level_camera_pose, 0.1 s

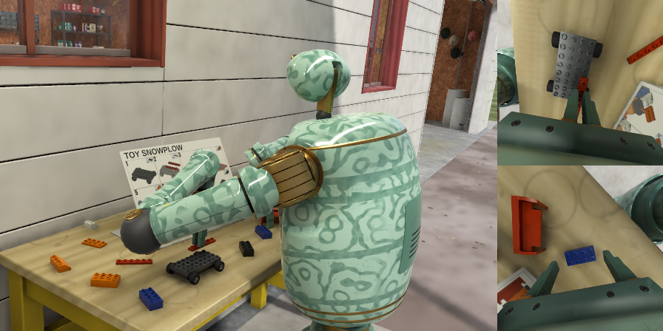R 90 534 1415, 17 98 8, 39 1 -92, 83. L -95 520 1175, -1 100 0, -80 -1 59, 9. Base. Camera 590, 2 25 97, 100 -8 0
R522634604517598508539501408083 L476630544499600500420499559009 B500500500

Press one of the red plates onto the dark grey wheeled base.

L476631544499600500419499559000
